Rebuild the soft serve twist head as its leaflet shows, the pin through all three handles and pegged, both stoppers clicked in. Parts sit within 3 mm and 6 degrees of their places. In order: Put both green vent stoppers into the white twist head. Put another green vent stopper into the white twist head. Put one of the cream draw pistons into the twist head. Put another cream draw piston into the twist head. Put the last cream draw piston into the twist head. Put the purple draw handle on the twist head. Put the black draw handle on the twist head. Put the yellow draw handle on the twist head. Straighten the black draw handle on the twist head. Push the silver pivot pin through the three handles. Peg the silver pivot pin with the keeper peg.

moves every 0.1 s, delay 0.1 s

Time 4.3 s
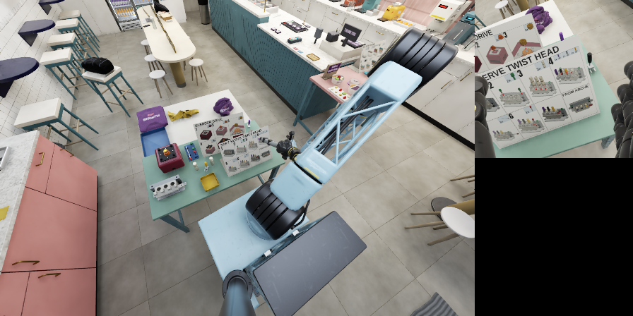C557 R561695410472548583594530515152t500408676i530590678m500590678r470590678e604548351

hold
B505500500
B518500500
B534500501
B547500501
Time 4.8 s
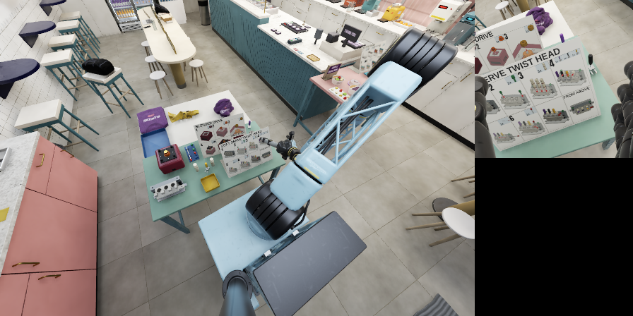C557 R561695411471548583594530515152t500408676i530590678m500590678r470590678e603548352

B554500501
B554500501
B545500501
B531500500
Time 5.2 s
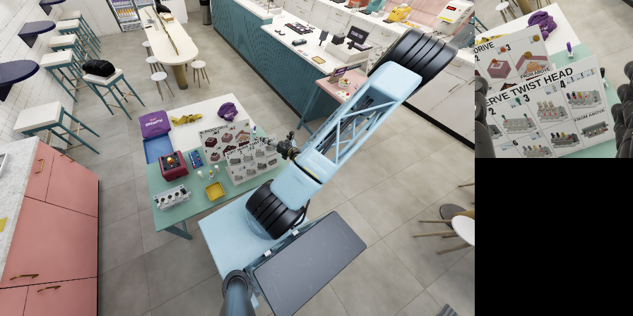C557 R562696410472548583594530515152t500408676i530590678m500590678r470590678e604548350

hold
hold
hold
hold
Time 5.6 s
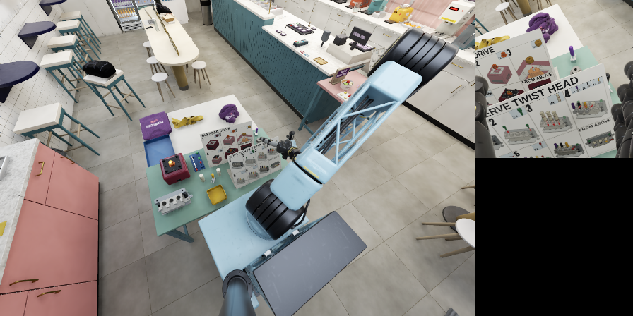C557 R561695411472548583594530515152t500408676i530590678m500590678r470590678e603548352

hold
hold
hold
Ri500501500r500501500
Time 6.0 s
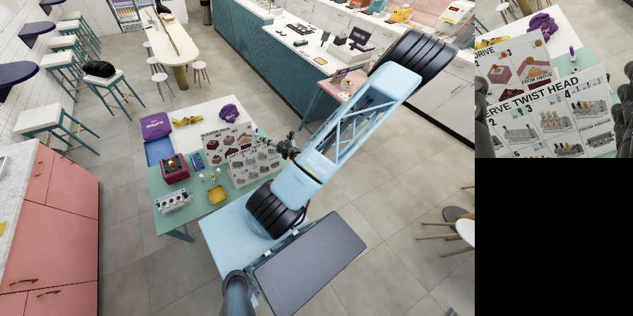C557 R561695411472548583594530515152t500408676i530590678m500590678r470590678e603548351

Ri500507497r500507497
Ri500517491r500517491
Ri500524487r500524487
Ri500522487r500522487
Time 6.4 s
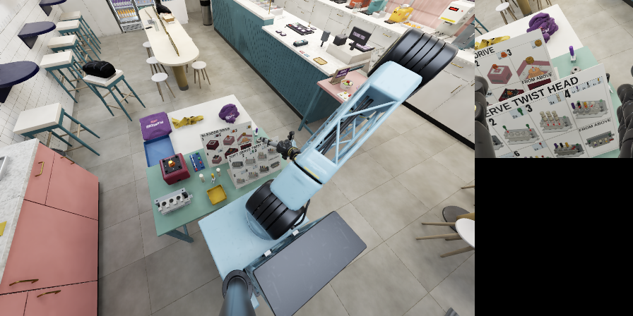C557 R561695410472548583594530515152t500408676i530606671m500590678r470606671e604548351

Ri500517488r500517488
Ri500508493r500508493
Ri500506495r500506495
Ri500504496r500504496
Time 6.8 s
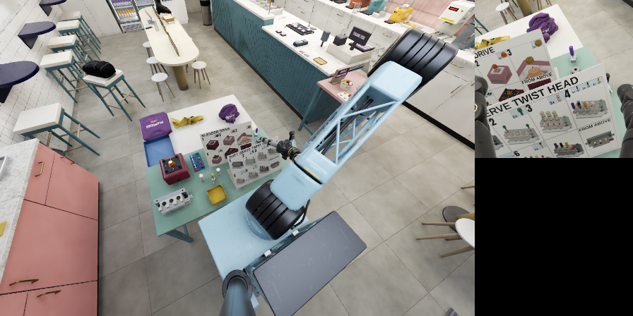C557 R561695410472548583594530515152t500407676i530621660m500590678r470621660e604548351

R499498501t500502500m500498500
R494491507t500506500m500495500
R488482513499500499500t500509500m500492500
R481473520497499497500t500510500m500490500
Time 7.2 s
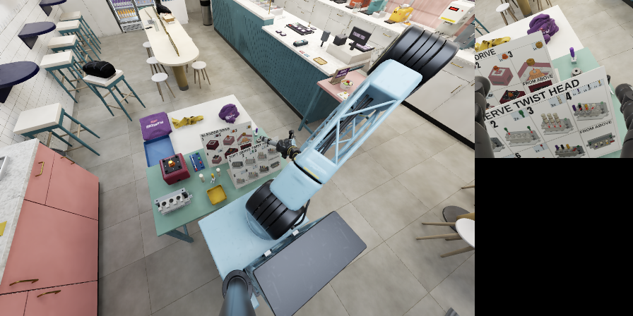C557 R560693412472548583594530515152t500411676i530624657m500586679r470624657e602547351

R475469524495498496500t500510499m500490499
R468468528494498495500t500509499m500489499
R463471529493498495500t500507500m500490500
R458474530493498494500t500506500m500490500
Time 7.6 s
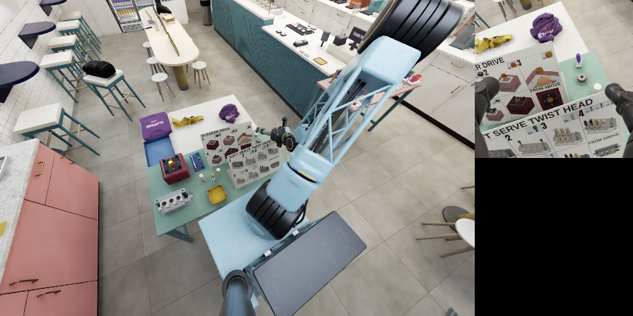C557 R550682422473555579595526515126t500423676i530624657m500573678r470624657e585532349

R456478529493498494500t500506500m500489500
R454483528493498494500t500507500m500488500
R452487527493498495500t500508499m500488500
R451491526493498495500t500508499m500489500
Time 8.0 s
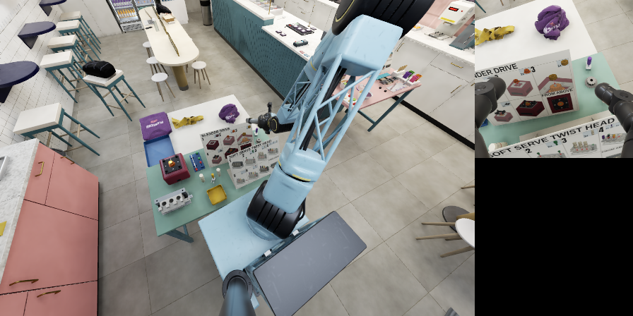C557 R532674434475565572597520516106t500430676i530624657m500560678r470624657e564521347

R450494525494498494500t500508500m500489500
R449497523494497494500t500508500m500488500e465498509
R448499522493497495500t500509500m500488500e472502511
R450501521493498496500t500510500m500488500e474505514
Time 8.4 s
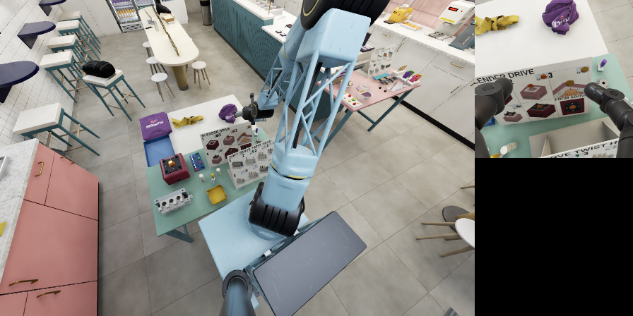C557 R510672445478574564597514517081t500440676i530624657m500544678r470625657e546518351

R452502520494498496500t500510500m500488500e469506515
R458504516496498497500t500509500m500489500
R467503512498499498500t500510500m500495500
R483501506t500511500m500496500
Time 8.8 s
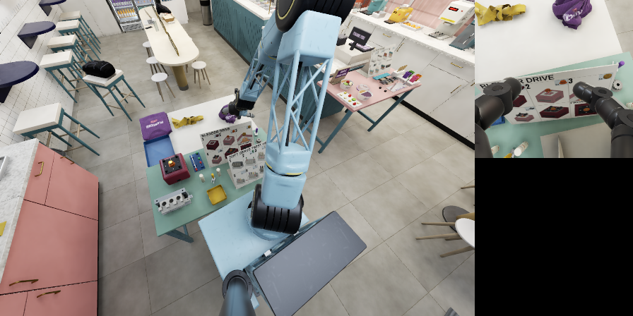C557 R494674451479578559598512519060t500449676i530624657m500532678r470624657e537520356

R495500502t500512500
Rt500512500
Rt500504500
Rt500508498i500497503m500486496r500497503
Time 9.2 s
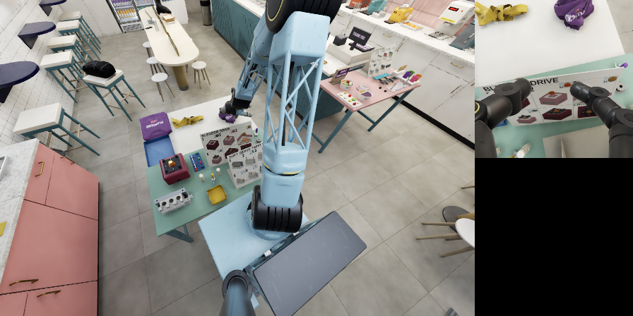C557 R491674453480578559598511519044t500463676i530624657m500530678r470624657e531521357

Rt500502500i500501500m500499500r500501500
R499499499t500505500m500502501
R492495499t500504500i500499500m500499500r500499500
R482491498t500503501i500499500m500503501r500499500
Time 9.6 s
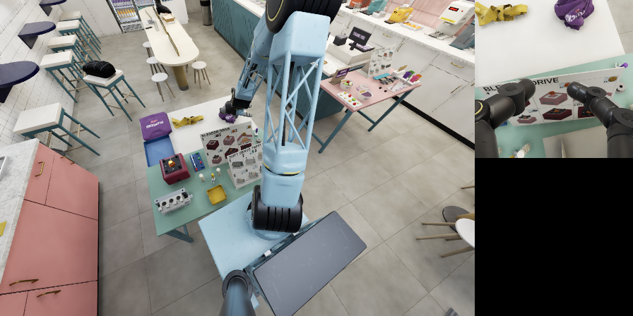C557 R491674452480578559598511519038t500466676i530624657m500527678r470624657e531521357

R472492499499499499500t500501500i500502498r500502498
R467497502498499498500m500504501
R465502505497499498500i500505496r500505496
R465506508497499498500i500505496r500505496
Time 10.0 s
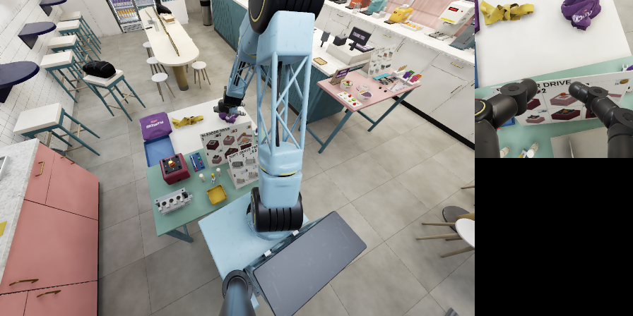C557 R480671453480580557598510520037t500468676i530622660m500529678r470622660e522519355

R466509508496498497500i500503497r500503497
R467511509496498497500i500501499r500501499
R466513510495498497500i500501499r500501499
R465516511495498497500
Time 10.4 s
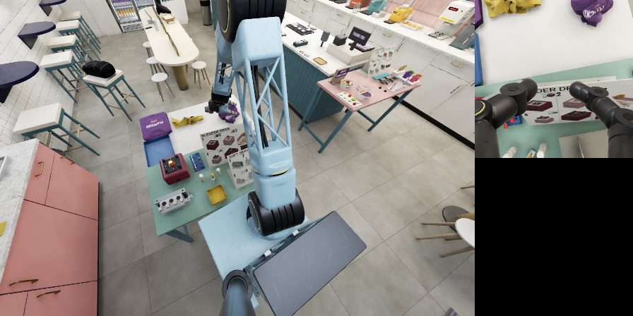C557 R466675456482583552597508521038t500468676i530623658m500529678r470623658e506523357

R463519512495498496500
R459523513494498496500
R455527514494497496500
R454530515493497495500e451538511
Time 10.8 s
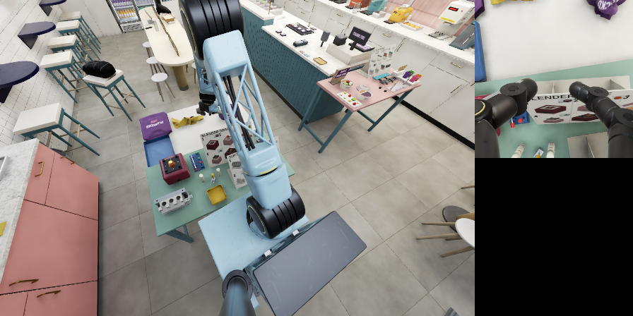C557 R450684461484588544597506524038t500468676i530623658m500529678r470623658e486532359

R456532514493497495500e455541512
R457533514493497496500e459543513
R458535512493496496500e463546514
R459537511493496496500
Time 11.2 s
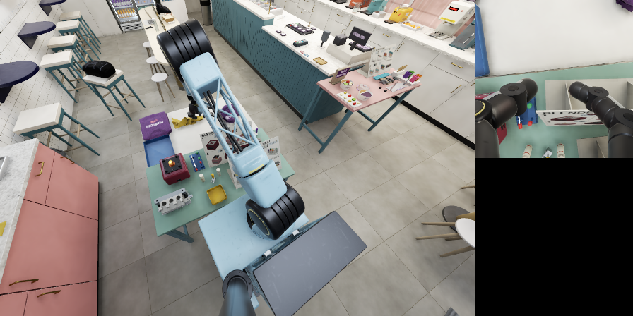C557 R432697467488593534596502528038t500468676i530623658m500529678r470623658e468548364

R460539510494497497500
R461540508494497497500
R463542506493496497500
R467545503493496497500
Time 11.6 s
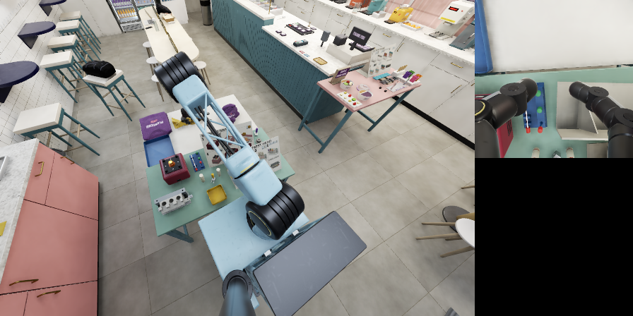C557 R416713470492597523595500533038t500468676i530623658m500529678r470623658e455569370

R470547499493496497500
R474549493493496498500
R479549488493497498500
R489550481493497498500
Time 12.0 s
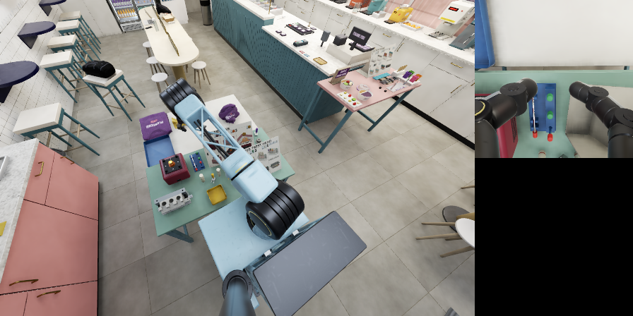C557 R405732469496599512593499538038t500468676i530623658m500529678r470623658e448592375

R497547475494497498500
R505541470495497499500
R509532469497498500500
R511523474
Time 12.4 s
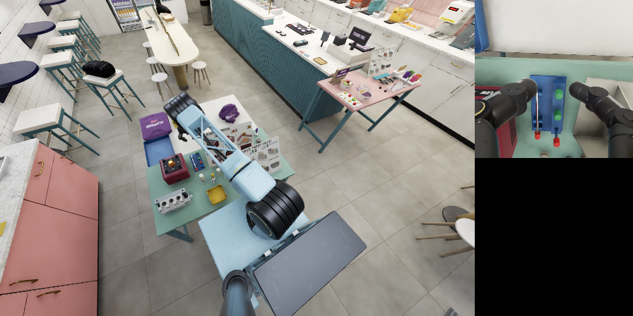C557 R404751458498600504591500541038t500468676i530623658m500529678r470623658e446607377

R510515480
R506507490
R502502497
hold
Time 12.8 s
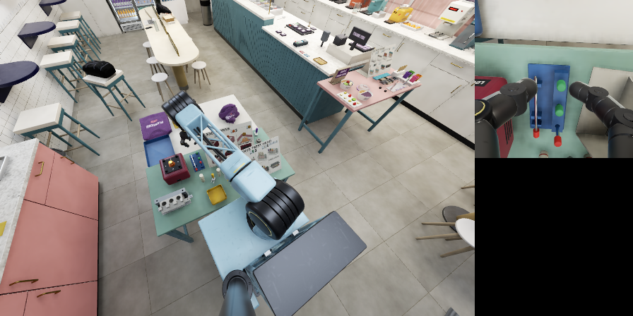C557 R407756452498600504591500542038t500468676i530623658m500529678r470623658e445605376

hold
R501501499m500499500r500501498
R504508497i500501499
R508518495t500504499i500500499m500492498r500501499
R511527493t500501500i500502498m500499500r500504497
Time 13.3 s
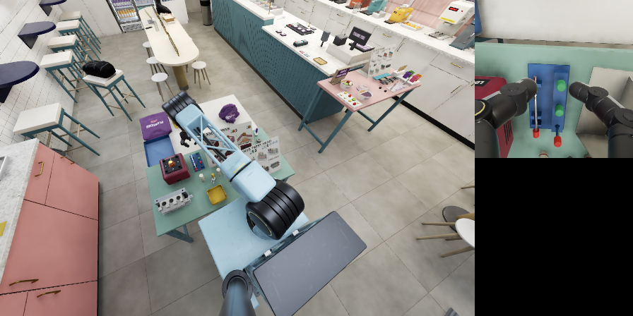C557 R407757451498600504591500542037t500468676i530623658m500529678r470621660e445605376

R513531491t500502500i500502498m500496499
R512534491m500503501
R510534493500500500500i500505496
R506532495
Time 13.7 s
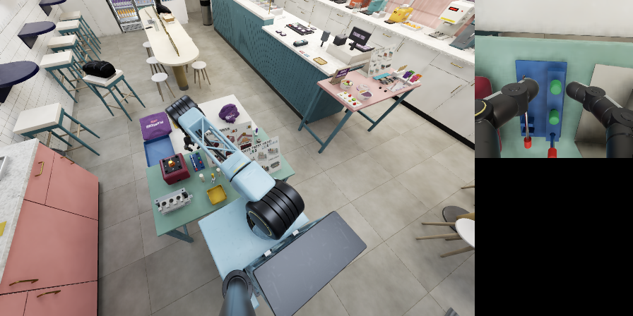C557 R412769448498600503591500542032t500470675i530621660m500525677r470624658e446612378

R503527498i500503497
R501521499
R501515500
R501508500
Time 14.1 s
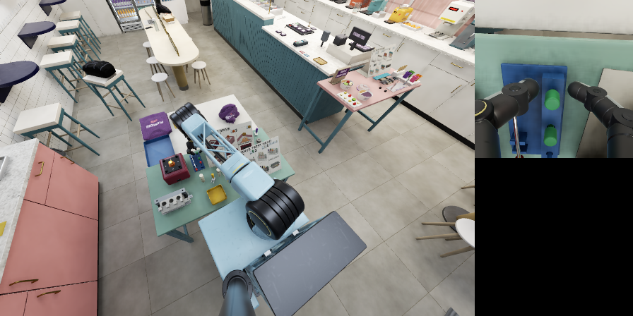C557 R414782447498600503591500542034t500470675i530624657m500527678r470625657e446623379

hold
hold
hold
Rt500502501m500496500
Rt500506501m500495500
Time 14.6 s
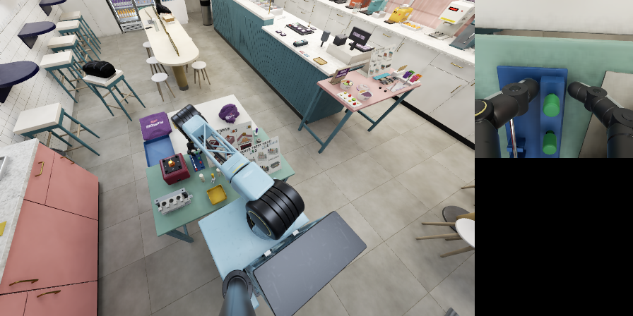C557 R414783447498600503591500542034t500470675i530625657m500527678r470625657e446623379

Rt500504500m500495500
Rt500506500m500495500
Rt500506500m500495500
Rm500499500
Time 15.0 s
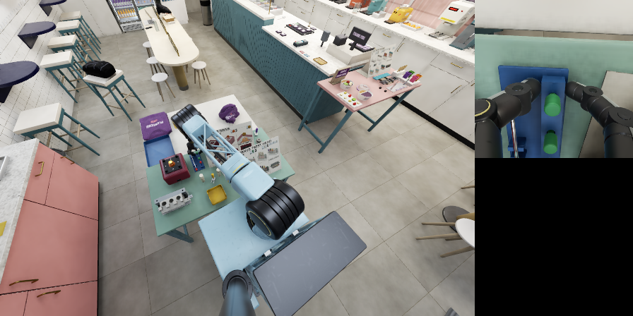C557 R414783447498600503591501542025t500474677i530625657m500522679r470625657e446623379

Rt500512495i500497503m500483493r500497502
Rt500522490i500493506m500467484r500494505
Rt500525488m500462480r500493506
Rt500523490i500492506m500464482r500492506
Rt500526489i500492506m500461480r500492506
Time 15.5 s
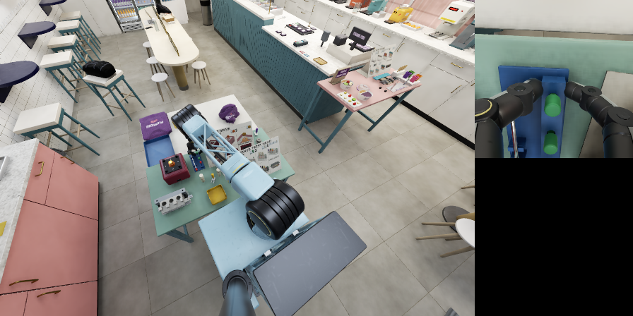C557 R414783447498600503591501542022t500476676i530619662m500521678r470620661e447623379

Rt500526488i500492506m500460479r500492506
Ri500492505r500492505
Ri500492505r500492505
R500500498500498499500i500492505r500492505
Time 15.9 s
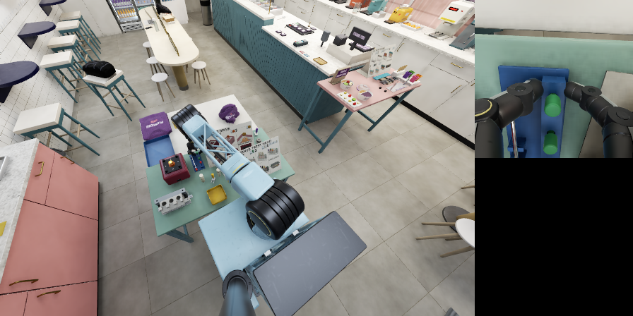C557 R414783447498600503591501542021t500476675i530610668m500520678r470610668e447623379

R499500497500496499500i500492505r500492505
R498500494500493500500t500526489i500493504r500492504
R498500491500491500500
R498500489500489500500
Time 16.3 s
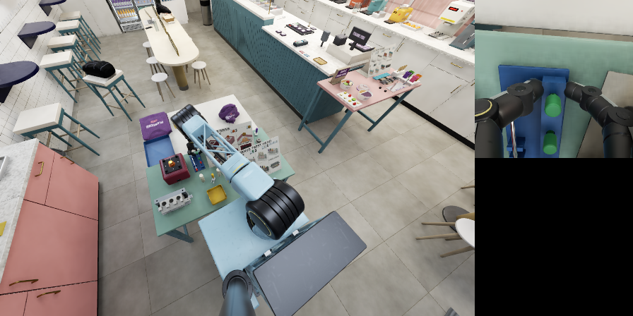C557 R413783446498600503589500546021t500476675i530601674m500521678r470600674e446623379

R497500488500487500500i500498501r500497501
R497500488501487500500
R497500487500487500500
R498500487500488500500
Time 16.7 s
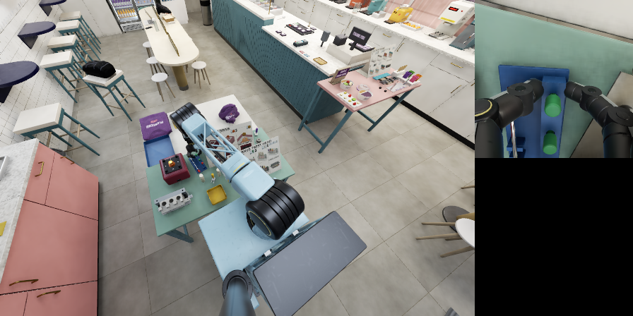C557 R412783441498600503580500560021t500476675i530598675m500521678r470596676e446620378

R498500489500489500500
R499500491500492500500
R499500495500494500500
R500500497
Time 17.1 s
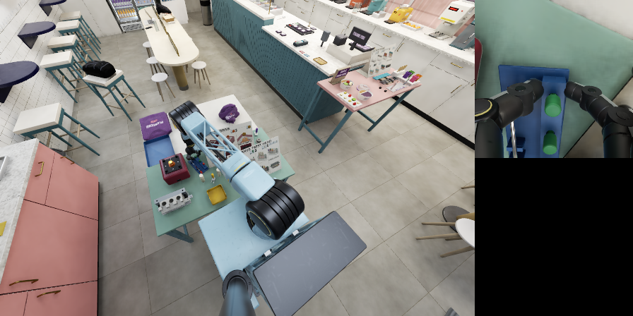C557 R411783437497600502570500571021t500476675i530598675m500521678r470595676e446618378

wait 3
Rt500513495m500478491
Rt500499500m500499500
Rm500501500
hold
Rt500499500
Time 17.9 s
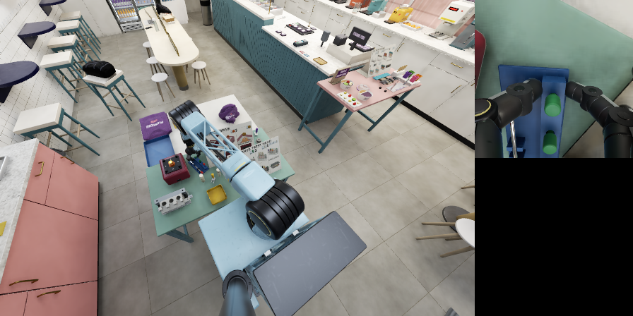C557 R411783436497600502569500573025t500475676i530598675m500523678r470595676e446617378

R500499500m500500499
R500491500t500495500i500502499m500504500r500502499
R500481500500499500500t500493500i500514492m500507500r500515492
R500476501501494501500i500516490m500507500r500517491
R500480500500489501500t500497500i500515490m500504500r500516490
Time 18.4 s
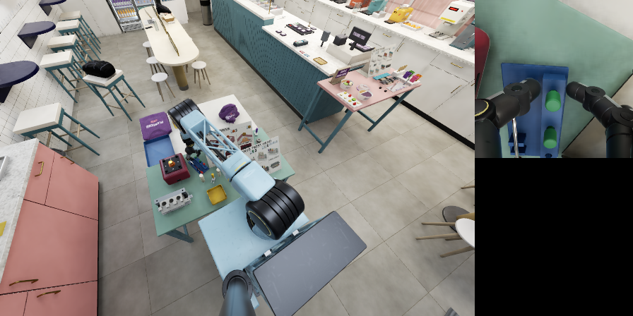C557 R411779436497600502568500573032t500471676i530601674m500526678r470599674e446614378

R500484500500485501500i500513490m500501500r500515489
R500487500501483502500i500511491r500513490
R500487500501483502500i500509493r500509493
R501487500501483502500r500505496
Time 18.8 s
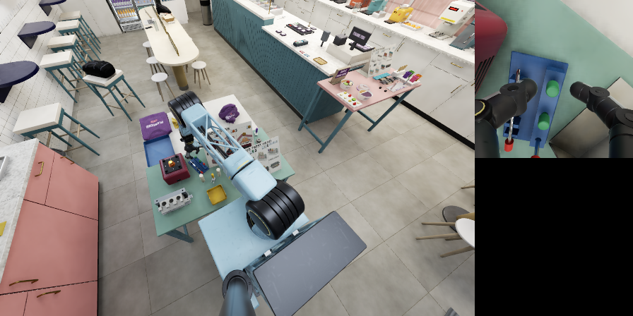C557 R411772436494600503550500586039t500468676i530621660m500530678r470621660e451605381

R499487500501483502500
R500488500501484502500
R500485500501488502500
R500483501500493502500
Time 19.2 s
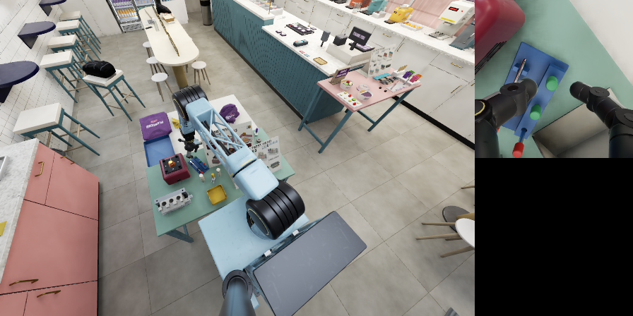C557 R411767436492600503531500595039t500468676i530625657m500530678r470625657e455601383

R500489500
R500495500500499500500
hold
hold
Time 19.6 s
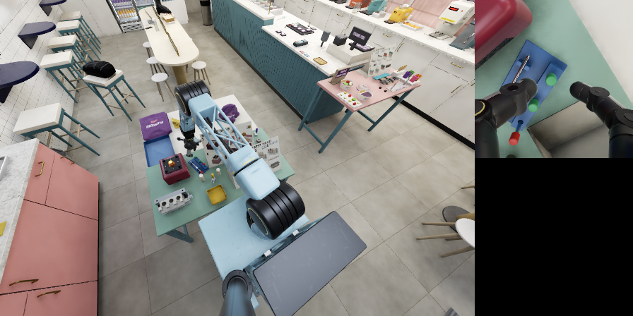C557 R411763436490599503525500597039t500468676i530625657m500530678r470625657e457597384

hold
R503510498t500503500m500497500
R506520497t500505500m500496500
R506527496m500496500
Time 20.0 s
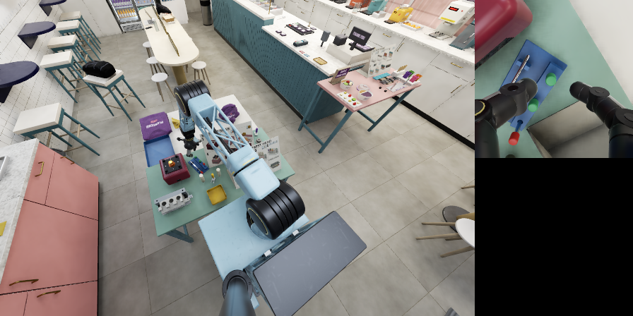C557 R411765436490599503525500597037t500469676i530625657m500529678r470625657e457600384

R504525498t500503499m500495499
R502521498t500511496i500497503m500482494r500495505
R501516500t500501500i500500499m500499500r500500499
R500508500t500507499i500498501m500491498r500497503
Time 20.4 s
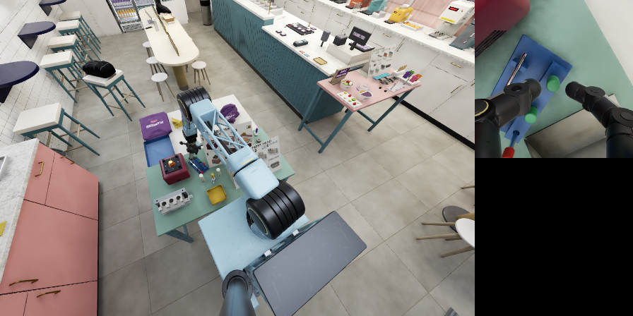C557 R413774435490599503525500597018t500476674i530623658m500517675r470623659e457607386

Rt500496502i500502498m500508503r500503497
Rm500506502r500502498
hold
Rr500504496
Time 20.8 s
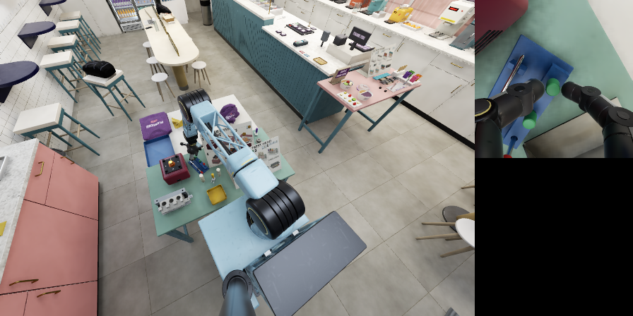C557 R413776435490599503525500597025t500475675i530625657m500523677r470621660e456607386

Rt500503500m500497500r500504496
R500500500t500507500m500493500
Rt500510500m500489500
Rt500503499i500499501m500495498r500504496
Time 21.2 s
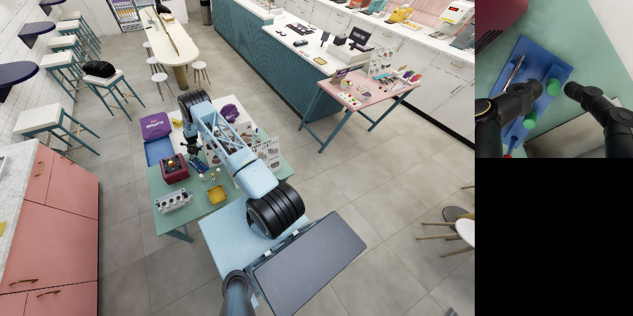C557 R413776435490599503525500597022t500476675i530625657m500521678r470620661e456607386

Rt500512495i500495505m500481492r500502498
Rt500522489i500493506m500466481r500499501
Rt500529485i500493506m500458474r500495504
Ri500492506m500459475r500494505
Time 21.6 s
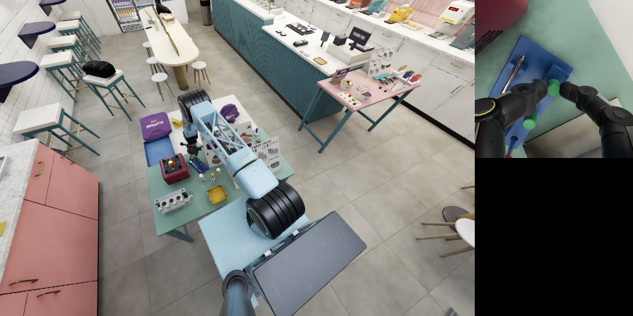C557 R413776435490599503525500597011t500481675i530621660m500515677r470618663e456607386

Ri500492506r500493505
Ri500492506r500494504
Ri500492505
Ri500492505
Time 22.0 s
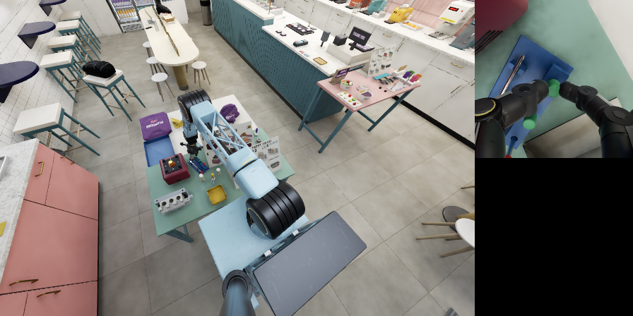C557 R413776435490599503525500597010t500482674i530612667m500515676r470608670e456607386

Rr500502498
R500499500i500494504
R500495500
R500490500
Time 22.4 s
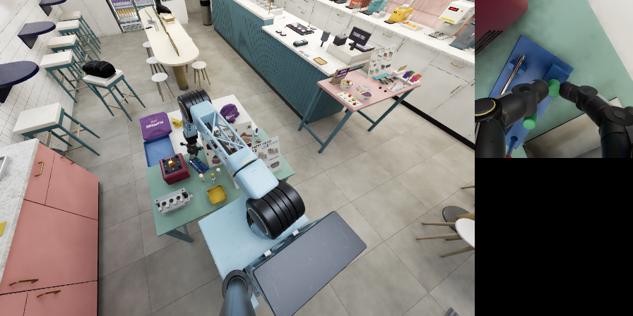C557 R413776435490599503525500597010t500482674i530604672m500515676r470603673e456607386

R500484500i500500499
R500479500
R497473498499500500500i500501499
R494468495i500496502
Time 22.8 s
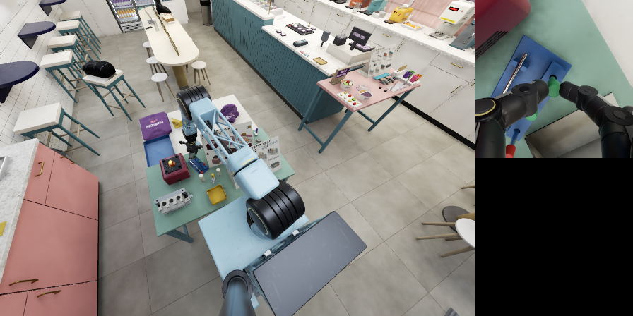C557 R413770435490599503525499597010t500482674i530601674m500515676r470602674e457602385

R488460491500499500500e499466490
R484454487500497500500
R481451482500496499500
R480453478499495499500i500498501
